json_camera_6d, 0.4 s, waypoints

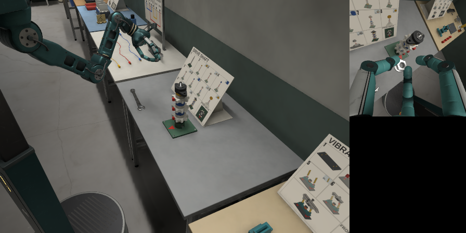R -99 -284 1180, 58 81 4, -50 40 -77, 25, tips 0 -28 154, 24 14 153, -7 4 152. Base. Camera 839, 1 -79 -62
{"arm": {"position": [-0.099, -0.284, 1.180], "rotation": [0.640, -0.427, -0.639, -0.504, 0.395, -0.768], "gripper": 0.025, "thumb": [0.000, -0.028, 0.154], "index": [0.024, 0.014, 0.153], "middle": [-0.007, 0.004, 0.152]}, "base": [0.000, 0.000, 0.000]}

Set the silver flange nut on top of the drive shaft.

{"arm": {"position": [0.004, -0.217, 1.097], "rotation": [0.575, -0.356, -0.736, -0.666, 0.318, -0.675], "gripper": 0.011, "thumb": [0.000, -0.024, 0.153], "index": [0.024, 0.014, 0.153], "middle": [-0.004, 0.002, 0.150]}, "base": [0.000, 0.000, 0.000]}
